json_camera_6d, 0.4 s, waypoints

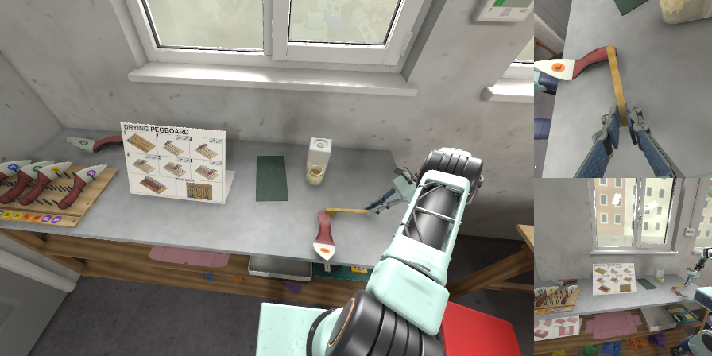R 406 125 853, -67 58 47, 5 -60 80, 13. Base. Head 6 49. Camera 762, 0 -66 -75
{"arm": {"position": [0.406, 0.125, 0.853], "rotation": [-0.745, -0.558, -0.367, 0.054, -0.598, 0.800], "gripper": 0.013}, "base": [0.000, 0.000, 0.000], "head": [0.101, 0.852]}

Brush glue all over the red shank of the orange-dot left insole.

{"arm": {"position": [0.406, 0.125, 0.853], "rotation": [-0.744, -0.558, -0.367, 0.053, -0.598, 0.800], "gripper": 0.010}, "base": [0.000, 0.000, 0.000], "head": [0.098, 0.850]}
